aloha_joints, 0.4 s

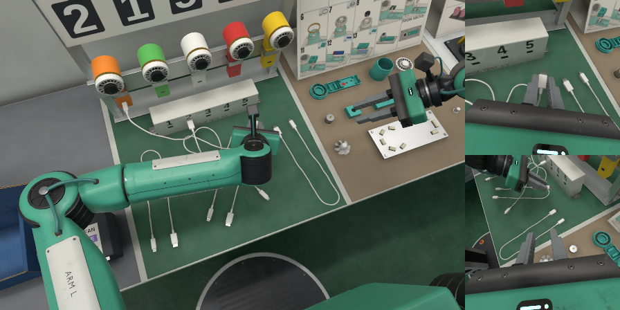R joints 88 91 -85 122 -53 56 -49, 470 -330 180, 26 72 -64, 94 -35 0, 27. L joints 81 14 -95 112 -149 74 80, 567 -114 74, 68 -34 -65, -45 -89 0, 15. Torso joints 539. Base. Camera 253 84 766, 34 -15 -93, -34 -94 3
[1.421, 0.245, -1.658, 1.953, -2.609, 1.289, 1.404, 0.13, 1.541, 1.584, -1.485, 2.122, -0.922, 0.971, -0.862, 0.24, 0.539, 0.000, 0.000, 0.000]

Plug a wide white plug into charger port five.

[1.388, 0.120, -1.634, 1.825, -2.639, 1.535, 1.576, 0.00, 1.541, 1.584, -1.485, 2.123, -0.922, 0.970, -0.861, 0.24, 0.539, 0.000, 0.000, 0.000]
